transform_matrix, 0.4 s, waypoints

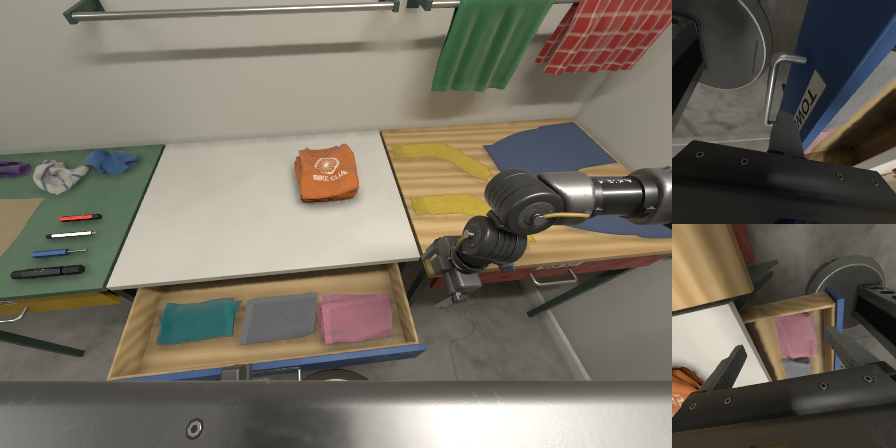R 377 -232 972, 8 16 -98, -99 -10 -10, 110. L 180 180 801, 29 -34 -89, 96 10 28, 0. Base. Head 0 54. Camera 122 0 1553, 58 0 -81, 0 -100 0
right matrix: 0.117 -0.990 0.082 0.377 -0.982 -0.103 0.158 -0.232 -0.148 -0.099 -0.984 0.972; gripper: 0.110
left matrix: 0.004 0.956 0.293 0.180 0.936 0.100 -0.338 0.180 -0.353 0.276 -0.894 0.801; gripper: 0.000
base: 0.000 0.000 0.000
head: -0.001 0.950

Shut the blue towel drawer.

right matrix: 0.116 -0.990 0.081 0.377 -0.982 -0.103 0.157 -0.232 -0.147 -0.098 -0.984 0.972
left matrix: 0.008 0.951 0.310 0.186 0.938 0.100 -0.331 0.180 -0.346 0.294 -0.891 0.801
